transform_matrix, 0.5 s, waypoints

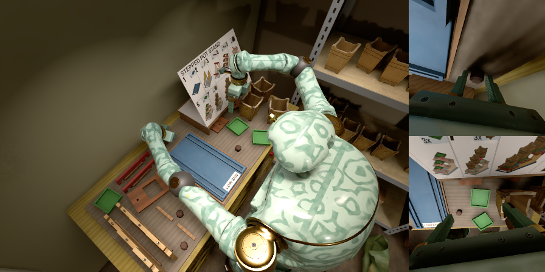R 476 -259 1012, -1 0 -100, 18 -98 0, 110. L 702 -20 831, 13 -56 -82, 97 24 0, 40. Base. Camera 148 371 1739, 37 -44 -82, -79 -61 -3
right matrix: 0.984 0.176 -0.007 0.476 0.176 -0.984 0.003 -0.259 -0.006 -0.005 -1.000 1.012; gripper: 0.110
left matrix: -0.197 0.971 0.134 0.702 0.794 0.239 -0.559 -0.020 -0.575 -0.004 -0.818 0.831; gripper: 0.040
base: 0.000 0.000 0.000

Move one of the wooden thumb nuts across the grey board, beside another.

right matrix: 0.984 0.176 -0.008 0.477 0.176 -0.984 0.005 -0.259 -0.007 -0.006 -1.000 1.012
left matrix: -0.199 0.971 0.136 0.701 0.794 0.241 -0.558 -0.021 -0.574 -0.003 -0.819 0.838; gripper: 0.000
base: 0.000 -0.001 0.000
